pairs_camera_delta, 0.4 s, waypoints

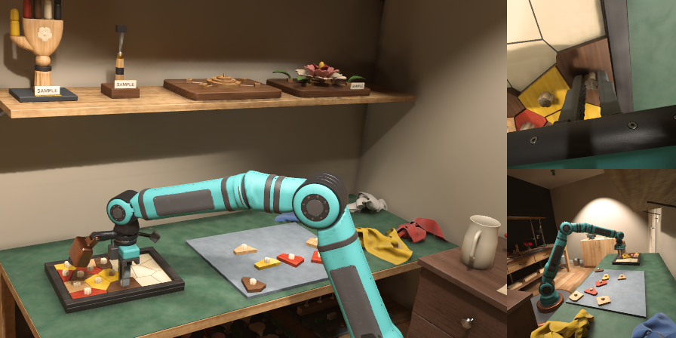R -372 319 1686, -10 95 30, 52 31 -80, 17. Camera 896, 10 -95 -30

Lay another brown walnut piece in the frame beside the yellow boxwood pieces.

position x=-1 y=+0 z=+0 rotation rx=+0.0 ry=+0.0 rz=-0.1 grip=+13
